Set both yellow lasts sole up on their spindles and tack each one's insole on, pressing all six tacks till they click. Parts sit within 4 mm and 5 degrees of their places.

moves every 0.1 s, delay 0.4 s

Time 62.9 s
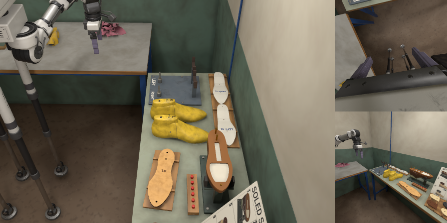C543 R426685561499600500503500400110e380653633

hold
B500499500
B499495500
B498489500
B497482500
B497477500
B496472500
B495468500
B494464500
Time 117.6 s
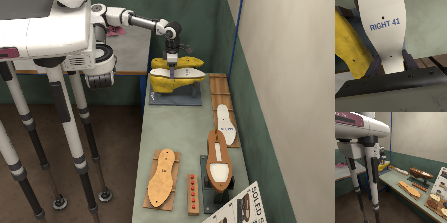C543 R509728565500600500499500400059e424666596

hold
hold
R499501500
R499501500500500500517
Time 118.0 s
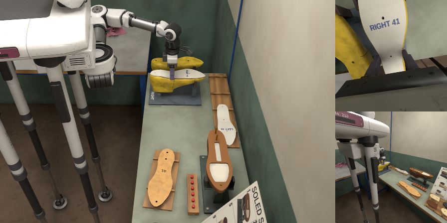C543 R509730566500600500499500400059e424667596

hold
hold
hold
hold
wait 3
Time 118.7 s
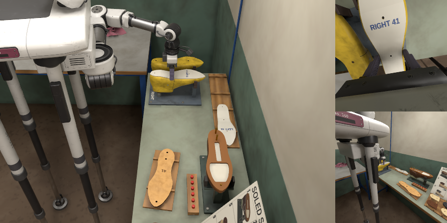C543 R509730566500600500499500400071e424667596

R500495500
R500490499
R503484497500503500500
R508481495500508500500
R518484490500518500500e522495501
R526489484500528500500e533498502
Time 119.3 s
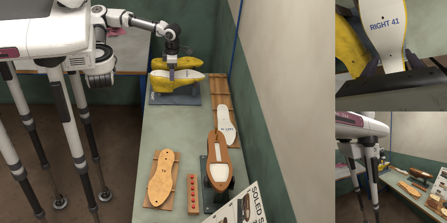C543 R509729566500600500499500400076e424667596

R532494479500534500500e541503502
R534497478500536500500e544505500
R536498477500538500500e546506498
R537497477501538500500e546506496
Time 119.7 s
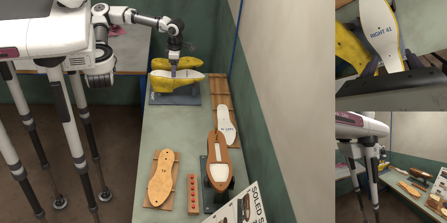C543 R514722563500600500481500402076e428665596

R536497477500538500500e544506494
R535497478500538500500e542506492
R535498478500538500500e542506489
R536498477500537499500e541506487
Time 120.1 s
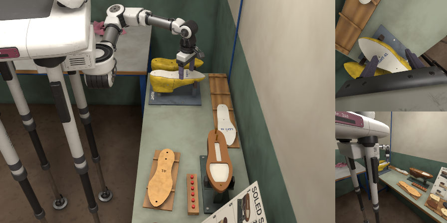C543 R528721553500600500434500424076e446666595

R536501476500533499500e540506485
R535505474500528500500e540507483
R535514471500518500500e541510480
R535521467500509499500e540511478
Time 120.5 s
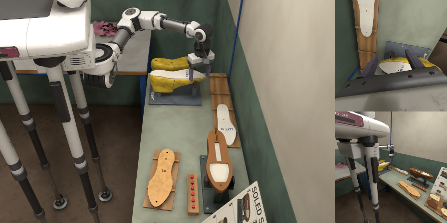C543 R542720544499600500405500469076e464669592

R533525466500503499500e537511477
R530524468e533510477
R523519476
R516512484
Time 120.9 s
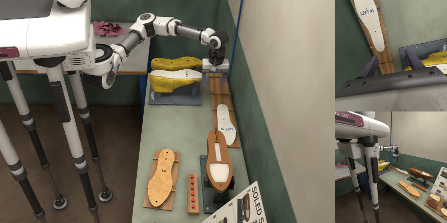C543 R557723532499600500400499503076e481672584

R508506492
hold
hold
hold
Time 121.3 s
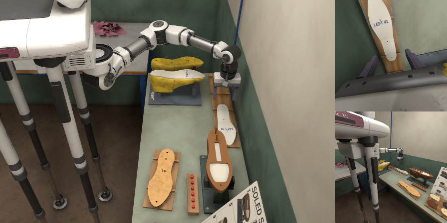C543 R568732520500600500400500504076e495676575

hold
R501506499
R502514499
R502526498
R503534498e503516499
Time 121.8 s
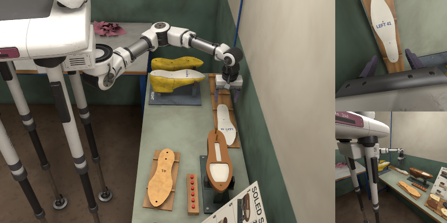C543 R569733519500600500400500504076e497677573

R503538498500499500500e504518498
R502538500e502517499
R500536500e502516499
R500533500
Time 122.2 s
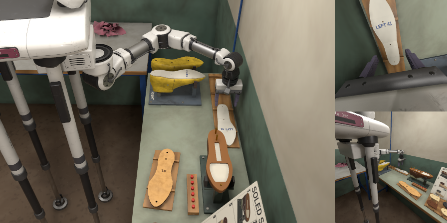C543 R570741519500600500400500504076e497680573

R501524500
R500518500
R500511500
R500506500
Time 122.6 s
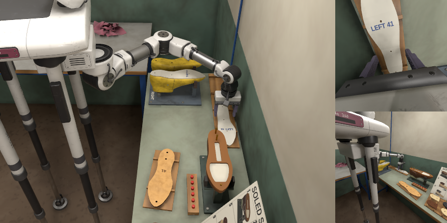C543 R570756518500600500400500503076e498687572

hold
hold
R500500500500500500460
R500500500500500500460
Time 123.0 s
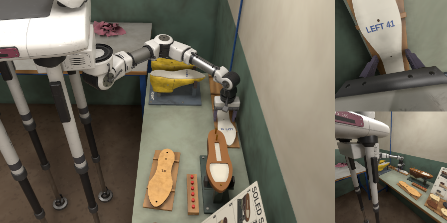C543 R570763518500600500400500503076e499692572

R500500500500500500460
hold
R500500500500500500460
R500500500500500500490
R500500500500500500490
R500500500500500500490
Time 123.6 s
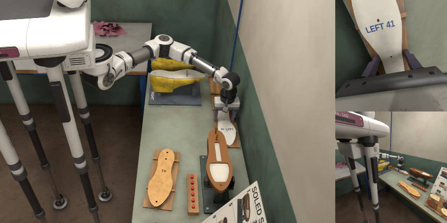C543 R570763518500600500400500503061e499692572

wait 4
R500496500
R500490500
R498480501
R496471502500499500500e497484504
R493461505500497500500e492476507
R489453508500496500500
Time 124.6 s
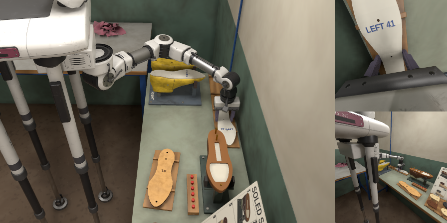C543 R570762518500600500400500503059e499692572

R486448511500495501500
R485446511500494501500e485474510
R483449512500493500500e483472510
R481453515500490500500e480474511
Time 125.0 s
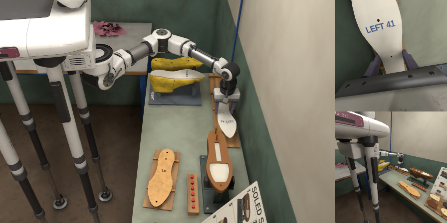C543 R568749520501600500400501501059e497686574

R476465523500484500500e473480515
R470477531500478501500e464486520
R465490538500472500500e457492523
R463497541499469500500e452495523
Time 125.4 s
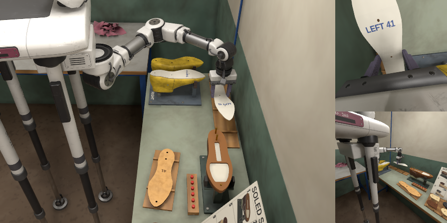C543 R562728525501600500400501492059e491675578

R462501543500467500500e449496521
R461501544500466501500e448495517
R460501544500466501500e446496514
R460501544500466500500e445497511
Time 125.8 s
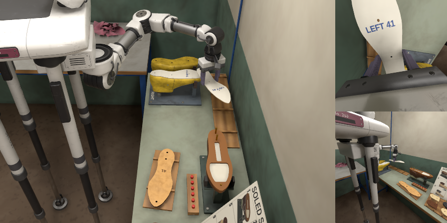C543 R549719538501600500409501459059e477669586

R461501544500467500500e446497507
R462501543500467500500e449497503
R462501541500469501500e451497500
R463502537500471501500e455498498
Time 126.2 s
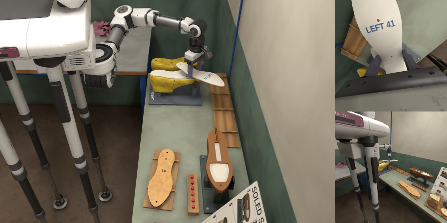C543 R533720556500600500439500421059e455667594

R468504528500479500500e462501497
R474507517500487500500e470503497
R483507508500494500500e480504498
R490505503e491501498
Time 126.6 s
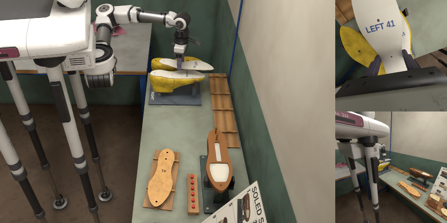C543 R518720574500600500480500402059e433666596

R495503500e496501499
hold
hold
hold
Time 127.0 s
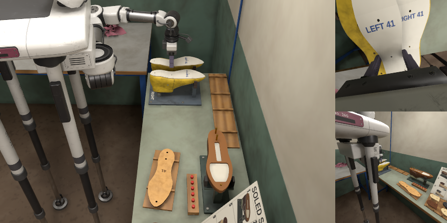C543 R508722580500600500498500400059e420667595

R501501505
R502503512
R504506521
R505508527
R505509527500501500500
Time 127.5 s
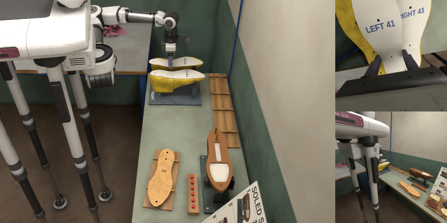C543 R508723581500600500497500400059e419667595

R504509523e503503501
R502509514
R501508507
R500507502
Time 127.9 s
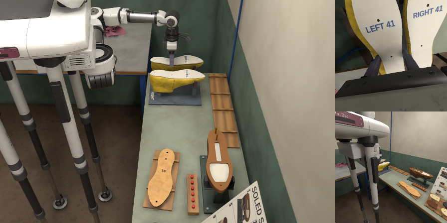C543 R509726589500600500497500400059e419670596

R500505500
hold
hold
R500501500500500500516
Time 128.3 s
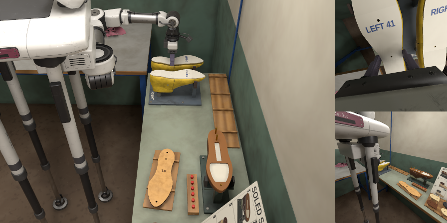C543 R510729595500600500496500400059e420671596

hold
hold
hold
hold
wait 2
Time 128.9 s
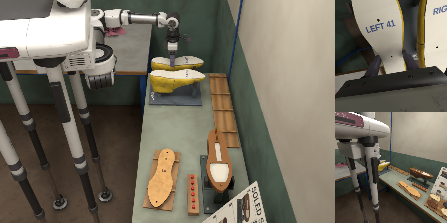C543 R510730595500600500497500400059e420672596

hold
R500495500
R500489499
R501483494
R502480485500500500493
R504484469e506486498
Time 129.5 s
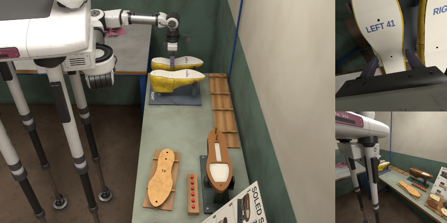C543 R510730595500600500496500400075e420672596

R505489454
R506494443
R506496439e520491500
R507497437e525487499
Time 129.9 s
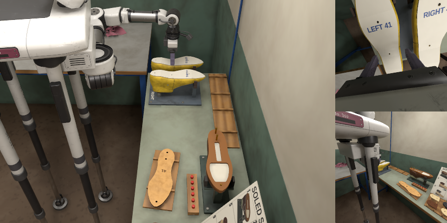C543 R510724592500600500497500400075e420669596

R507497437e530487498
R507500437e536489497
R507504437e540490496
R507508436e545491494
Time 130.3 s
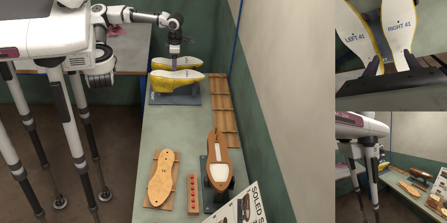C543 R512721570500600500497500400068e426665595

R507510436e551495492
R507511436e558509492
R507511436e562511487
R507510437e561503479
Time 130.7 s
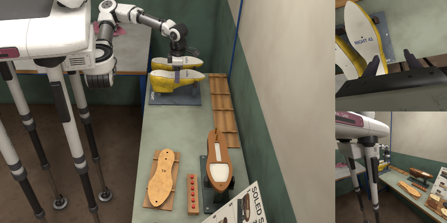C543 R515721544500600501497501400068e440659594

R507509438e559495472
R507510438e558495466
R507510437e557497461
R507510436e555498455
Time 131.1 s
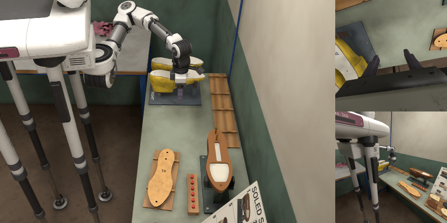C543 R517725518500600500496500400068e463661590

R507510435e552500451
R506510435e548502446
R506510436e542503446
R507510436e537505443
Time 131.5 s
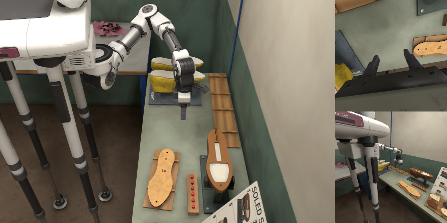C543 R519729492499600501497501400068e488658575

R507510436e532507442
R507510436499500499500e527510440
R507510436e522511440
R506510438e517511441
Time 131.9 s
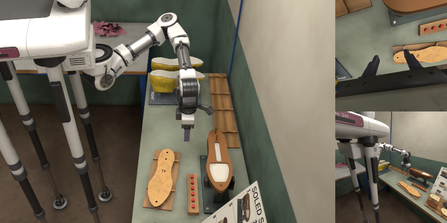C543 R522734466499600501497501400068e508659553

R506509442e512511445
R505507456
R503505471
R502502486
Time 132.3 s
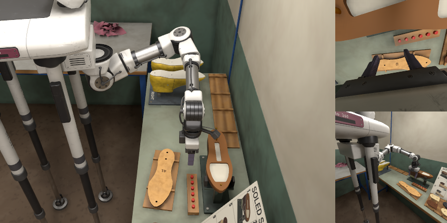C543 R524738439500600500497500400068e519663527

hold
R501500500
hold
hold
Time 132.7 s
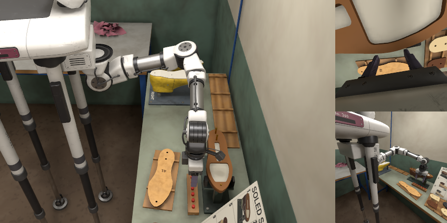C543 R526741420500600501497501400068e522667509

R503504500500500495500
R506508499500500489500
R509514497500500482500
R512517497499500477500e496487487
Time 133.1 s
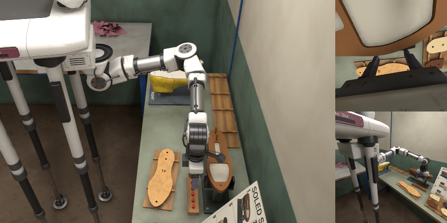C543 R526741419500600500497500400068e522667508

R512519497499500477500e496488484
R510520497499500480500
R506521498500500487500
R501521499500500493500
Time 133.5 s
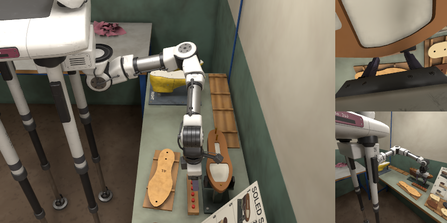C543 R528745419514599500497500400068e522665506

R496516500
R492510501
R489504500
R487502500e499498495
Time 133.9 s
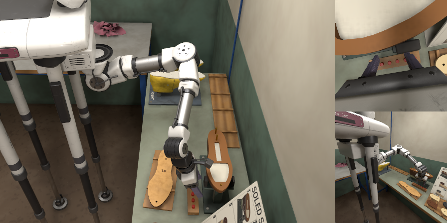C543 R532753417540591499497500400068e521663500

R486501500e499496496
R485501500500500501500
R486501500
R488501500
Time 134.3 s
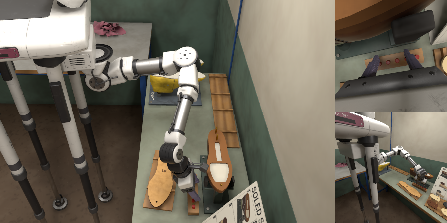C543 R530758418543590499497500400068e521666498

R492499500
R496496500
R500488500500501501500
R502481502501504501460e497486509
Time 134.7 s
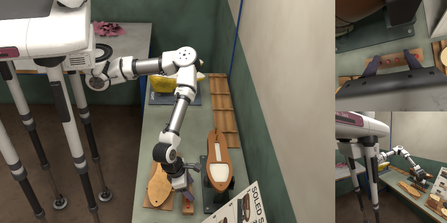C543 R524758418542591499497500400068e521665497

R501479506503514503460e499492520
R499481509506525505460e502501530
R498484513508534508466e501501536
R496486515509539509500e498495534
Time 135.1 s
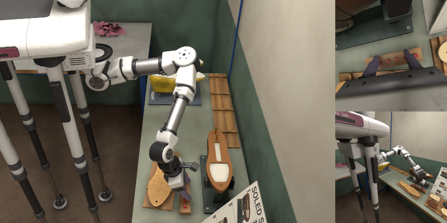C543 R522756418542591498496500400068e521664497

R496489515509540509500e497496530
R496494514510540508500e498500523
R496502514510540508500e500507518
R496506514509540509500e501511514
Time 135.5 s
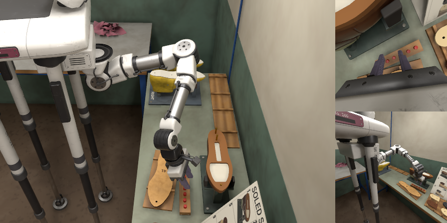C543 R522748421534594493466506406031e521662508

R497508515509541509500e502513511
R497508515509540509500e502512506
R497507512508533507500e502509502
R498505509506524505500
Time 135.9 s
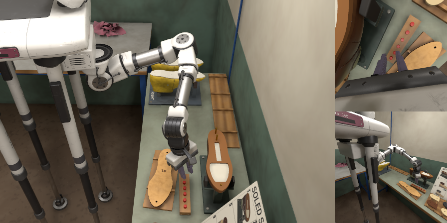C543 R520745427518598491420509441026e520662518

R498502505503513503500
R499501502501505501500
hold
hold
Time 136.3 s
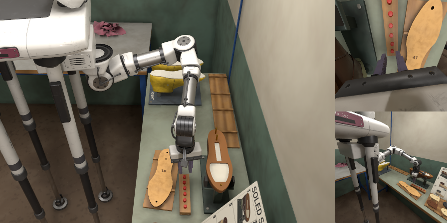C543 R519748433502600497400502491026e521667522

R501504499
R501508499
R501514499
R501517500
